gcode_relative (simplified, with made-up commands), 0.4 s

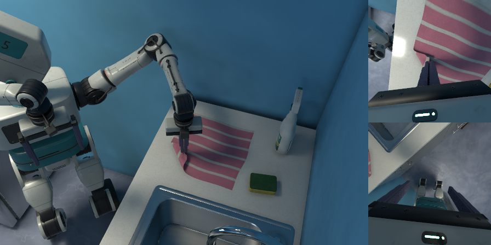R 368 57 1158, 0 0 -100, 0 -100 0, 128. L 379 482 946, -3 2 -100, 36 93 0, 2. Camera 1134 122 2069, -59 28 -76, 43 90 0

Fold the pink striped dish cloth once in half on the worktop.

T2 G91 G1 X7.4 Y86.3 Z-0.5 A2.1 B1.8 C-13.4 S2.4
